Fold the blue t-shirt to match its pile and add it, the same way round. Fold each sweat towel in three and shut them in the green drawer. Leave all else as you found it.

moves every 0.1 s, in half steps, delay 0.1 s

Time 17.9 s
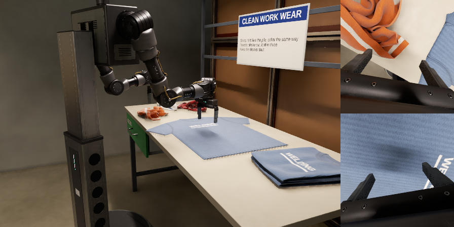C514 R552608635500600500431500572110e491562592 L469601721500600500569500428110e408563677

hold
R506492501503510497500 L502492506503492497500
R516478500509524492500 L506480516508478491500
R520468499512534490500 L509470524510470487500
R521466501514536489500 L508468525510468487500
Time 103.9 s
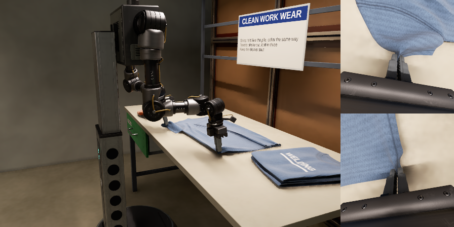C514 R556623555513599506537500407005e478571557 L490620659523597509536500407004e431563716

hold
R500500500
hold
hold
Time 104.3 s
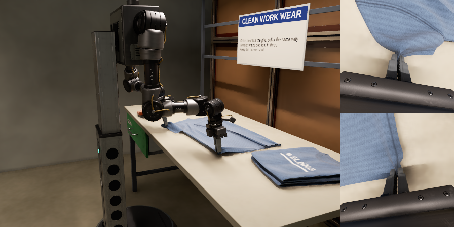C514 R556623555514599505537500407005e477571558 L490620659523597509536500407004e431563716

hold
hold
R513490503501500502500 L516480507500500497500
R525480508 L536462515502500493500
R529476510500500503500 L544454518504500492500
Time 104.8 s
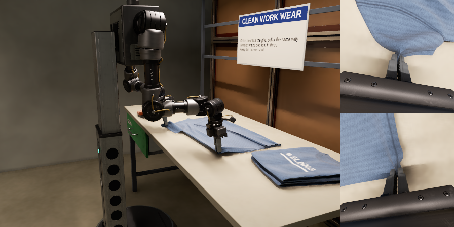C514 R556623555514599505537500407005e479571557 L491620659523597509536500407004e431563716

R526476510498500504500 L547454519503500495500
R526476510498500504500 L545454520503500495500
R526474510500500503500 L544454518502500493500
R526476510500500503500 L545454520504500492500
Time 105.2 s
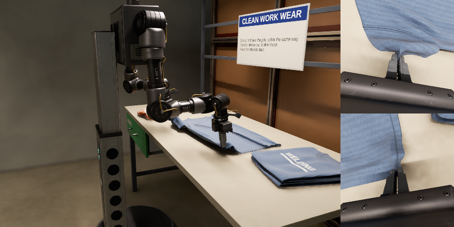C514 R561618557512599504537500407005e486570546 L500610663527596510536500407004e432564713

R527476511500500503500 L546456521502500493500
R526482512498500504500 L550462523502500496500
R525488511498500504500 L552470522
R525492508498500504500 L556472524
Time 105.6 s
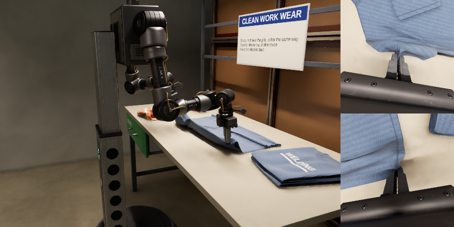C514 R568613559509600503537500407005e495569542 L510600668532594512536499407004e435565710

R526492510501500504500 L554474525
R526492512499500506500 L556472527
R525492511498500504500 L554476525
R520498509497500505500 L549496522499500506500
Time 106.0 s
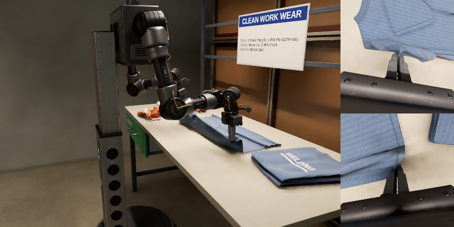C514 R573611561505600503537501407005e502567543 L522594673532594512536500407004e440568702

R518506506496502508500 L538520518497500513500
R515510506498500510500 L534532516494500515500
R515512506498500510500 L534532516494500515500
R515512508496500508500 L534532516494500515500
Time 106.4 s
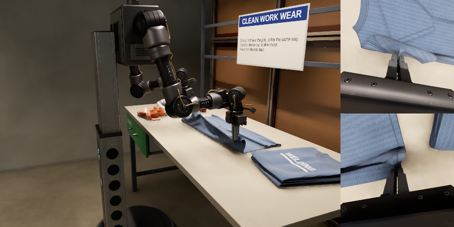C514 R577612563500600500536500407005e508566545 L531597677525596509536500407004e446569692

R516512507496500508500 L535532518494498515500
R515512506496500508500 L535534518494498515500
R516512507495500509500 L535532518494500515500
R514514507495500512500 L533532514494500515500
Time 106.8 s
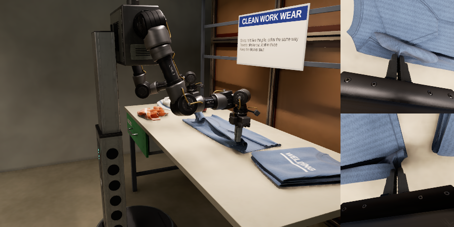C514 R580614564494600498536501407005e514564549 L537603680515599505536500407004e456568684

R515514506496500514500 L533532514494500515500
R515516506494500515500 L533532514494500515500
R516516507494500515500 L533532514496500514500
R516516507493500514500 L533532514496500514500
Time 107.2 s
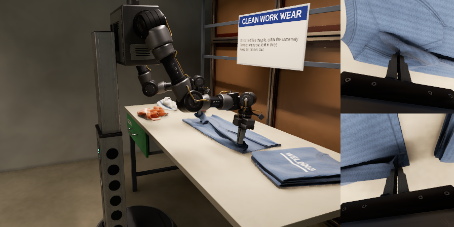C514 R583617566485599495536501407005e522561554 L544610683503600501536499407004e467565681

R515516506493500514500 L531532516494500515500
R515516506494500515500 L533532514494500515500
R515516506494500515500 L533532514496500514500
R515516506494500515500 L533532514494500515500
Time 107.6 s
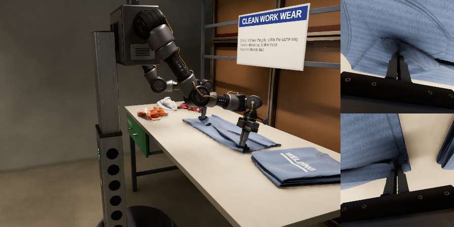C514 R586621567473596490536500407005e530556561 L552618687491600496536500407004e480559680

R514514507493500514500 L530530514496500514500
R509508505496500508500 L518518509496500508500
L505506503
hold
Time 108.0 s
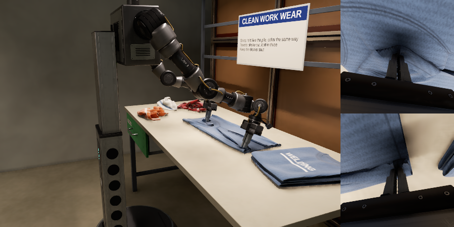C514 R589624569464592486536500407005e540549568 L558624689481598493536500407004e494549683

hold
hold
hold
L501502502
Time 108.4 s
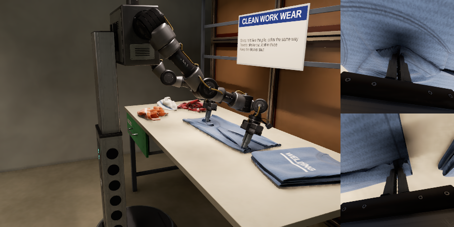C514 R589624568464592486536500407005e539549568 L558624689482598492536499407004e494549683

R500502500
L498502501
hold
hold
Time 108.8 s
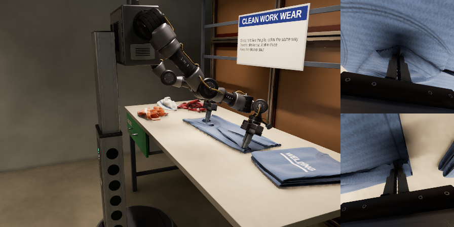C514 R589625568464592486536500407005e540549568 L558624689482598492536500407004e494549683

L501500502
R502500499500500500535 L501498502500500500536
R503496500 L503496500
hold
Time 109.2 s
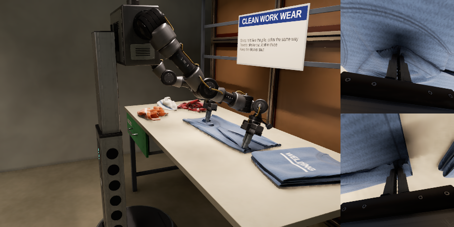C514 R589625568464592486536500407005e540549568 L558624689482598492536499407005e494549683

hold
L500500500
hold
R504490502500500497500 L503490503
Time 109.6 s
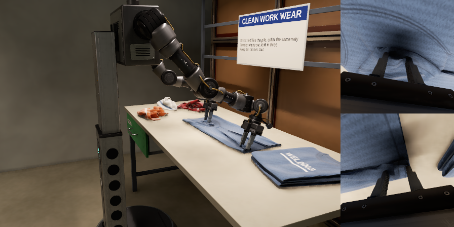C514 R590624568464592486536500407040e540549568 L558624689482598492536500407040e494549683

R511474504502498493500 L508474504
R517456504504498486500 L509456505503500495500
R518442506507500481500 L504440502507500486500
R526432510510500474500 L492432496509498477500
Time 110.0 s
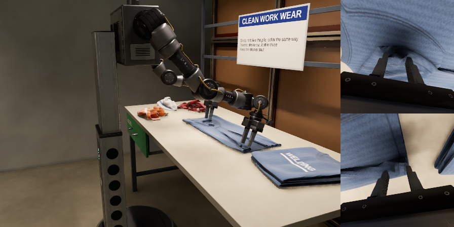C514 R592619569469594487537500407040e538551565 L560619690483598493536500407040e493550683

R538428515511500470500 L475428489511500470500
R550432526514500467500 L458434483513500469500
R560436541513500466500 L442446478513500469500
R553452539511500473500 L447462479509500477500
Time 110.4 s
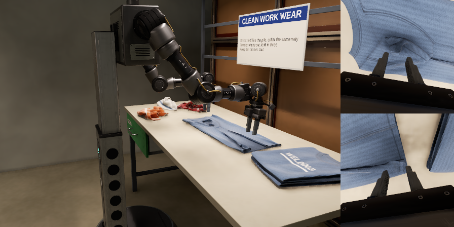C514 R598607571486599494537500407040e535553559 L557606689500600500536500407040e477560683

R529476523506500485500 L470484489504500489500
L492496496500500497500
hold
hold
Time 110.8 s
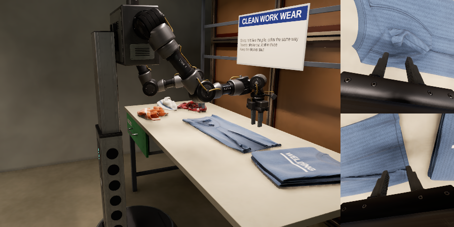C514 R606599578502600500537500407040e536553562 L548599686514599506537500407040e466565685

hold
hold
R496496501 L497498500
hold
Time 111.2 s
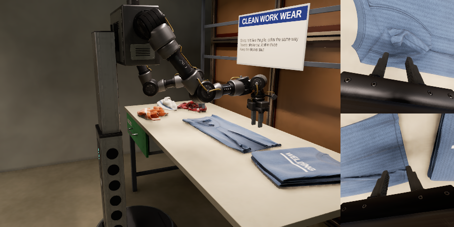C514 R606599578502600500537500407040e536553562 L549599686514599506537500407040e466565685

hold
hold
hold
hold
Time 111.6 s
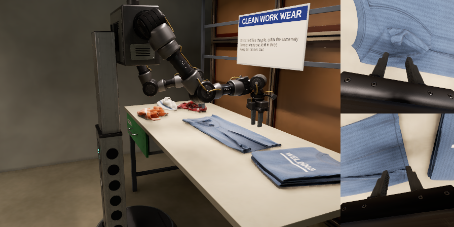C514 R606599577502600500537500407040e535553561 L548599685514599506537500407040e466565685

R500508500e501508502 L498510501e499510498
R500526500e501524502 L500526500e499526498
R500542500e500540503 L500542500e499540498
R501552502e497546505 L500552500e499546498
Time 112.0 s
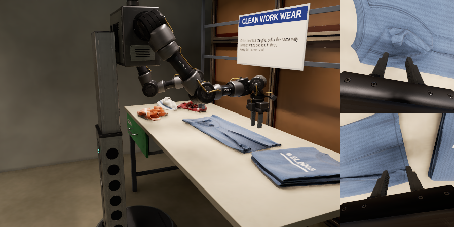C514 R606601577502600500537500407040e535555562 L548602685514599506537500407040e466567685

R500554500e498546507 L500554500e497546500
R498548501e500544503 L500546500e499544498
R500542500e500544500 L500540500e500544500
R500532500e502542493 L500532500e503542500
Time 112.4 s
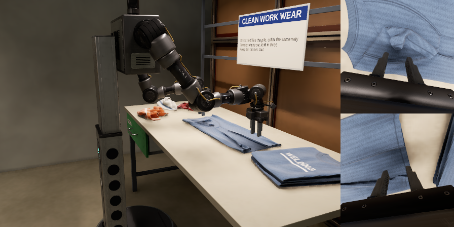C514 R606611578502600500537500407040e535565563 L548611685514599506537500407040e465577685

Re504528492 L500516500e501528502
L500504500
hold
hold
